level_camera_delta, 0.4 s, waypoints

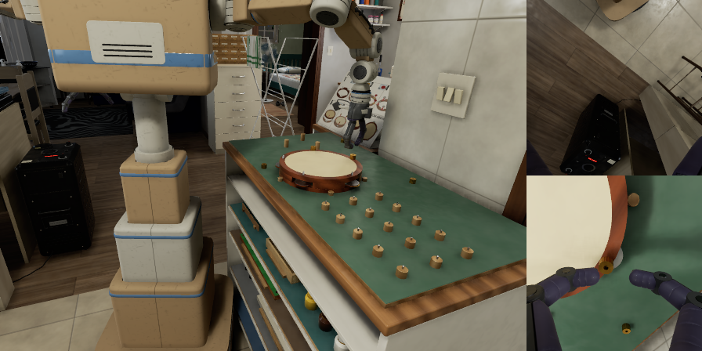R 302 320 988, 1 100 0, 64 -1 76, 28, tips 0 -22 130, 0 22 131. L -682 285 1274, 0 100 0, -47 0 -88, 126, tips 0 101 126, 0 -101 129. Base. Camera 1290, 1 40 92, 100 -3 0

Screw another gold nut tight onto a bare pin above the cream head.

R510499566500416495499t500500500i500500500 L500500500t500500500i500500499 B500500500
